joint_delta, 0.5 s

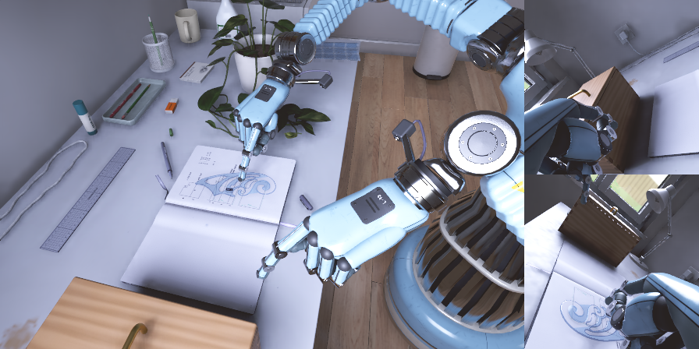R joints -15 101 17 107 114 -20 -20, 568 -360 791, 8 4 -100, 91 40 9, 0, tips 35 119 85, 31 165 128, 6 62 69, -9 58 63, -21 58 56. L joints 87 37 -44 107 38 -94 60, 648 -34 879, 2 -1 -100, -98 19 -2, 0, tips 34 -119 86, 32 -167 127, 6 -63 69, -9 -58 63, -22 -57 57. Torso joints 189. Camera 821 144 1317, -32 -61 -73, -87 50 -4

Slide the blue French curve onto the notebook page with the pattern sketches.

R445523751515344292782500i500502499m500500500r500500500l500500500 L510512518514529471497500t500500500i500500500m500500501r500500500l500500500
